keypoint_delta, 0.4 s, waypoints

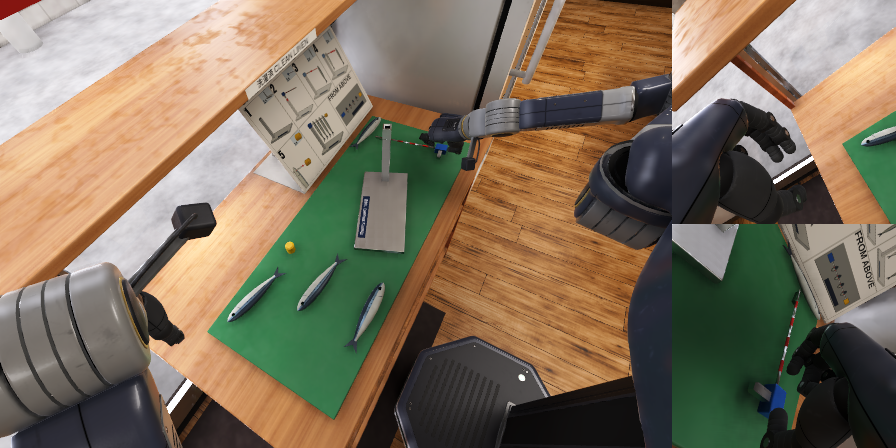R 227 654 679, 16 91 39, -88 -5 48, 22, tips 17 21 106, 17 72 108, 6 43 74, -10 40 66, -21 39 59. L -250 365 115, 0 100 0, 86 0 -52, 31, tips 15 -24 124, 24 -70 125, 6 -70 125, -10 -40 66, -22 -39 60. Base. Camera 695, -9 83 56, 99 10 0

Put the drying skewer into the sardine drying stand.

R500531499504500498496499503t500500500i500500500m500500500r500500500l501500499 L500500500t500501500i500500500m500500500r500500501l500500501 B500500500
